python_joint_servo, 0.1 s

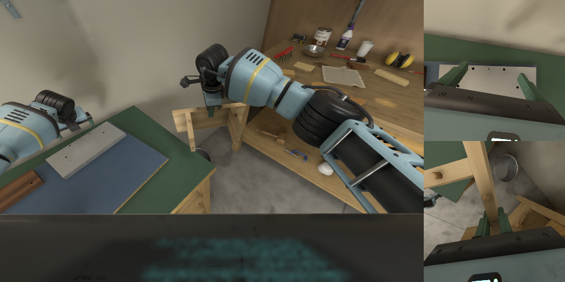R joints 90 2 -76 58 -112 89 -47, 580 6 185, 18 4 -98, 97 18 18, 18. L joints 64 51 -52 63 39 -74 55, 576 585 92, 30 42 -86, 72 -69 -9, 110. Torso joints 512. Base. Head 0 50. Camera 98 0 582, 64 0 -77, 0 -100 0
right.servo_j([1.578, 0.031, -1.328, 1.011, -1.946, 1.554, -0.820])
right.gripper.move(0.018)
left.servo_j([1.118, 0.898, -0.909, 1.108, 0.689, -1.286, 0.954])
left.gripper.move(0.110)
torso.move(0.512)
base.move(0.000, 0.000, 0.000)
head.move(-0.001, 0.873)

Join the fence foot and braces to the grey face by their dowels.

right.servo_j([1.579, 0.032, -1.326, 1.014, -1.943, 1.559, -0.819])
right.gripper.move(0.001)
left.servo_j([1.102, 0.866, -0.882, 1.018, 0.646, -1.224, 1.077])
